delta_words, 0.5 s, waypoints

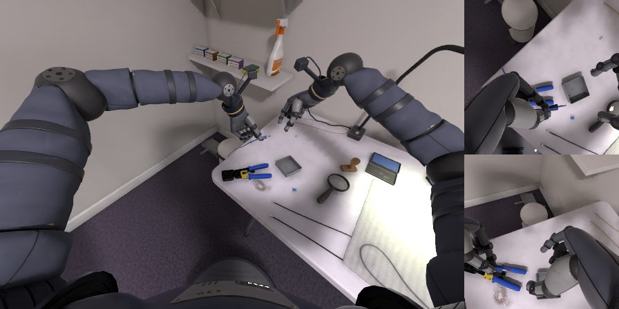R 187 355 449, -37 88 -31, -5 31 95, 37, tips 15 10 125, 15 82 126, 6 44 74, -10 40 66, -21 39 59. L 97 387 408, 69 59 -43, 23 -73 -65, 0, tips 17 -41 124, 18 -54 126, 6 -45 62, -10 -43 56, -22 -42 51. Base. Head 2 50. Camera 1323, 0 76 65, 100 0 0

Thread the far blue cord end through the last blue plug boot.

R left 28 down 10 near 8 tipnear 19 cw 2 tipleft 6 close 29t500520500i500479500m500500500r500500499l500500500 L right 0t502491497i501510496m500500500r500500500l500500500 B500500500
